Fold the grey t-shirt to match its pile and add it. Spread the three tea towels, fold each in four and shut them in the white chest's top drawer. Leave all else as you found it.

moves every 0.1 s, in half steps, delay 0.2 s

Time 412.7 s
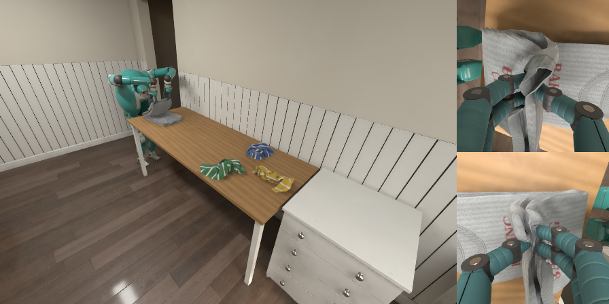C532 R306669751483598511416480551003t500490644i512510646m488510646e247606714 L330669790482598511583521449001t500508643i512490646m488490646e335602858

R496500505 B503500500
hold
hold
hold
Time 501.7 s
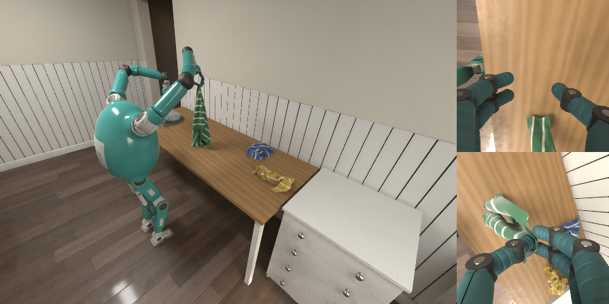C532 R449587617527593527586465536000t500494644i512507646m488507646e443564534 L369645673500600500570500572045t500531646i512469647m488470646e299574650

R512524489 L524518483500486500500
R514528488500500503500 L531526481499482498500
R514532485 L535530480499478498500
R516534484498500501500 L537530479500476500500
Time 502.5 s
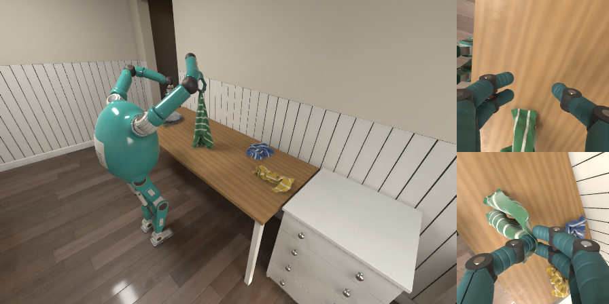C532 R454598612524594525588468536000t500494644i512507646m488507646e452570526 L381654666500600501549499587045t500531646i512469647m488470646e311574651

R521534481498500504500 L527526483500486500500
R521534478498500504500 L527526483500488500500
R522534479497500502500 L528524485500490500500
R524534478497500502500 L528524485500490500500
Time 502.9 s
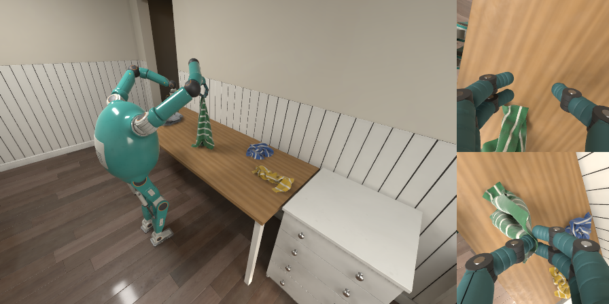C532 R458605608522594524588470536000t500494644i512507646m488507646e454572522 L387660663500600501538499592045t500531646i512469647m488470646e317575650

R524534478495500503500 L527526483499488498500e534502493
R525534477 L526526481499488498500
R524534475497500502500 L526522484500490500500
R526534474498500504500 L526522484500490500500
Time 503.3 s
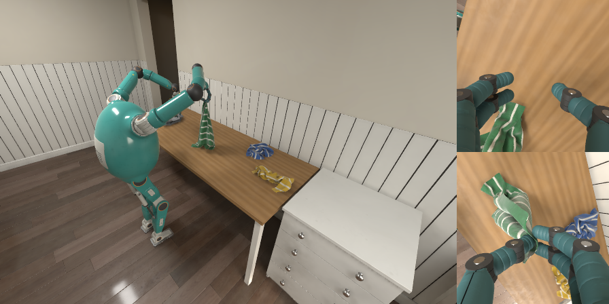C532 R463612603520596522589473537000t500494644i512507645m488507646e458576518 L393665659501600501530499595045t500531646i512469647m488470646e325576650

R527534476496500505500 L526522484500490500500
R529534475 L524524485500490500500
R529534475497500502500 L524524485499488498500
R527534473497500502500 L522522487499488498500
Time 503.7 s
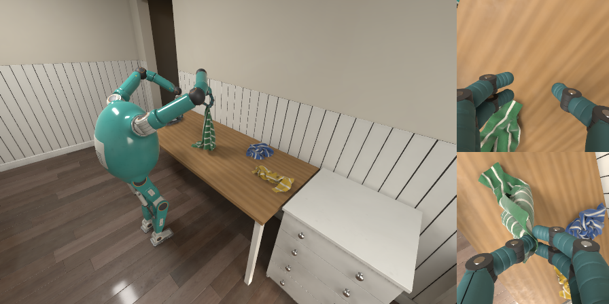C532 R470621597517597519589476538000t500494644i512507645m488507646e462581511 L399671655500600501522499598045t500531646i512469647m488470646e333578648

R529532472497500502500e507510475 L521520488500490500500
R531532471495500503500 L521520488500490500500
R531532471 L520520486500490500500
R534534471498502504500 L520518486500488500500
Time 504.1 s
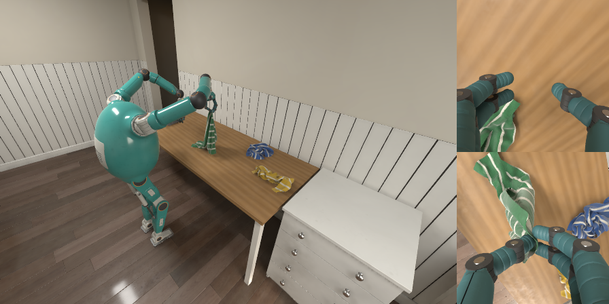C532 R475627592516597517590478538000t500494644i512507645m488507646e464583507 L403675653501600501514499599045t500531646i512469647m488470646e337580647

R534534468498500504500 L518518487500488500500
R534532468497500502500 L517518490500490500500
R532528472497500502500 L516514491500490500500
R527524476497500502500 L511512492500492500500
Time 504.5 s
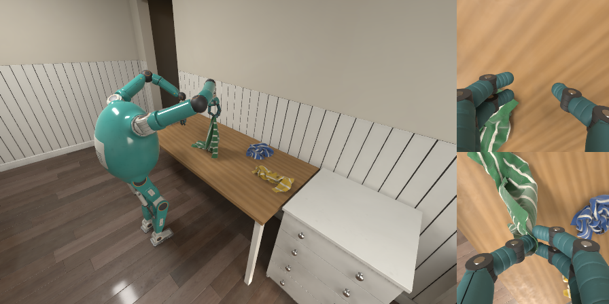C532 R483635585513598515590482539000t500494644i512507645m488507646e466588501 L408680649500600501505499600045t500531646i512469647m488470646e344582645

R521520481 L508510494500494500500
R515514487498500501500 L505508497500496500500
R509508491
hold
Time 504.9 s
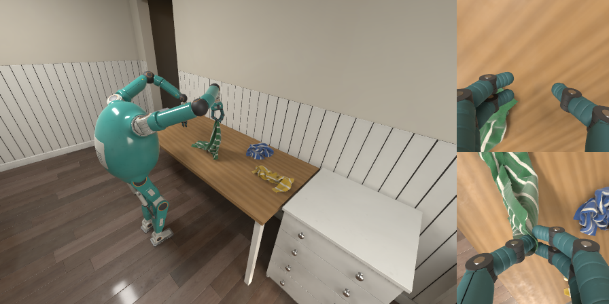C532 R489640580512598513591484539000t500494644i512507645m488507646e467590498 L410682648500600501499499600045t500531646i512469647m488470646e347583644

hold
L500500500
hold
hold
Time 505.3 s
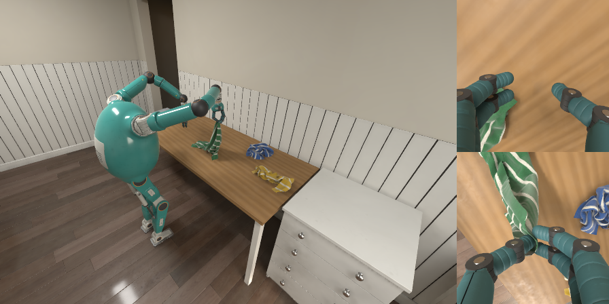C532 R489641579512599513591484539000t500494644i512507645m488507646e467590498 L410682648500600501499499600045t500531646i512469647m488470646e347584644

L500502500
L500504500
L500504500
hold
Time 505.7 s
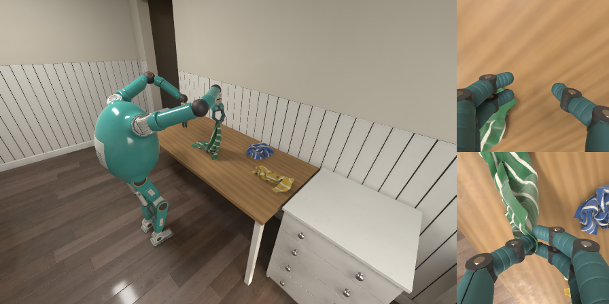C532 R489641579512599513591484539000t500494644i512507645m488507646e467590498 L410683648500600501499499600045t500531646i512469647m488470646e347584644

hold
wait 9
L515502497
L533504494
R500500500 L546510489
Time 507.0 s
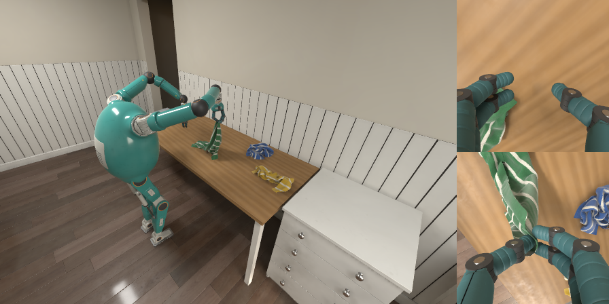C532 R489641579512599513591484539000t500494644i512507645m488507646e467590498 L411683648500600501499499600045t500531646i512469647m488470646e348584644

L555514488499502498500t500499500i500501500m500501500
L557518487
L556520485500502500500
L553524485500502500500
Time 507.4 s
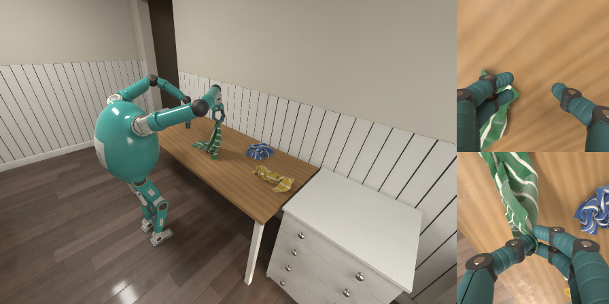C532 R489641579512599513591484539000t500494644i512507645m488507646e467590498 L421685646501600500500500600044t500531646i512470647m488470646e357591641

L548530485500502500500t500499500
L544532483500502500500i500501500m500501500
L537532483500502500500
L533534484499502498500
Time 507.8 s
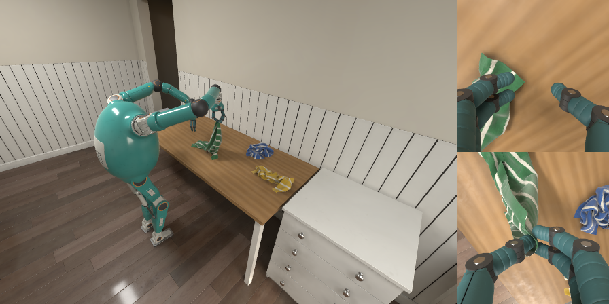C532 R489641579512599513591484539000t500494644i512507645m488507646e467590498 L431690643500600500501500600043t500530646i512470647m488470646e364598637

L530536484
L524540483500502500500
L520540483
L513540484
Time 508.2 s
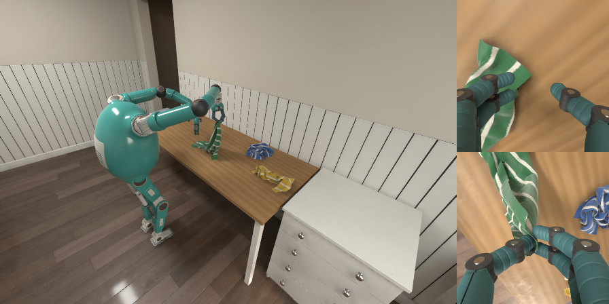C532 R489641579512599513591484539000t500494644i512507645m488507646e467590498 L439698639500600499502501600042t500530646i512471647m488471646e370608632

L508540484
L506534488
L504526492
hold
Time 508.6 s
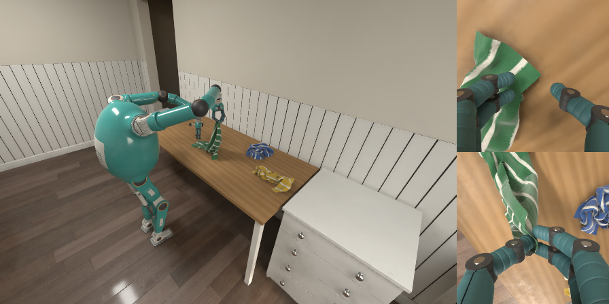C532 R489641579512599513591484539000t500494644i512507645m488507646e467590498 L442707635500600499503500600042t500530646i512471647m488471646e375618628

L499504498
hold
hold
hold
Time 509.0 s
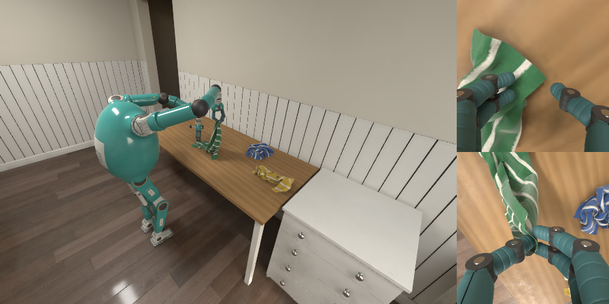C532 R489641579512599513591484539000t500494644i512507645m488507646e467590498 L442710634500600500503500600042t500530646i512471647m488471646e375619627

hold
L500508503
L497518507
L497524507
L498522504
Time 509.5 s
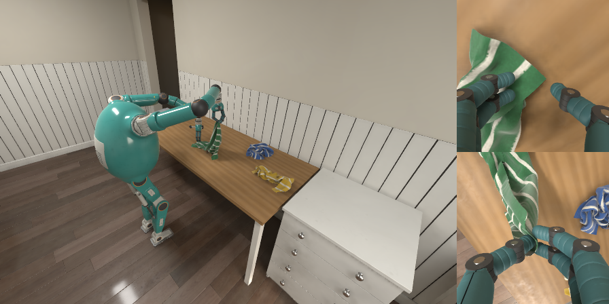C532 R489641579512599513591484539000t500494644i512507645m488507646e467590498 L442711634500600500503500600042t500530646i512471647m488471646e375619627

L498522501
L500520500
L500512500
hold
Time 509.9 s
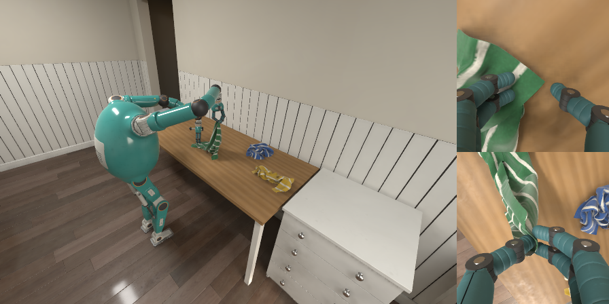C532 R489641579512599513591484539000t500494644i512507645m488507646e467590498 L442716635500600500503500600042t500530646i512471647m488471646e375624627

hold
L500500500
hold
L500504500
L500506500
L500506500
